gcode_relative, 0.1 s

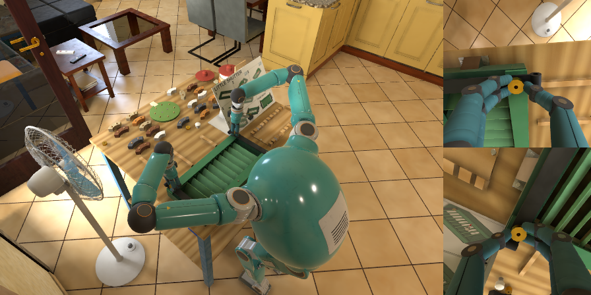R 435 -189 79, 0 0 -100, -49 87 0, 16, tips 0 -17 145, 12 16 146, -12 17 146. L 436 263 78, -1 0 -100, 99 -12 -1, 16, tips 0 17 145, 12 -16 145, -12 -16 146. Base. Camera -205 659 1122, 44 -51 -74, -75 -66 0

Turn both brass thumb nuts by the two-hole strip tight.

T1 G91 G1 X-0.6 Y-0.4 Z0.0 A0.0 B0.0 C-11.8 S1.5
T2 G91 G1 X-0.6 Y-0.3 Z0.0 A0.1 B-0.1 C-11.9 S0.9
T2 M100 (index) 0.0 -1.3 1.0
T2 M100 (middle) 0.0 -0.9 0.6
